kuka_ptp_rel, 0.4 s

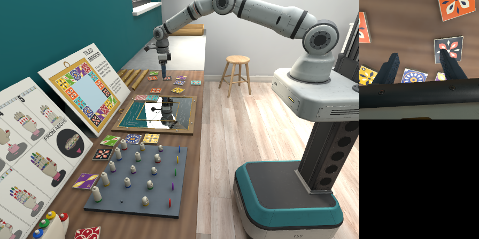R joints 30 68 52 0 61 -31, 690 -357 61, 0 0 -100, 3 -100 0, 66. Torso joints 505. Base. Camera 608 867 502, 0 -85 -53, -100 2 -3

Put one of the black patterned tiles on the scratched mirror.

PTP_REL {A1 3.64, A2 4.65, A3 -8.01, A4 0.06, A5 3.26, A6 -5.43}
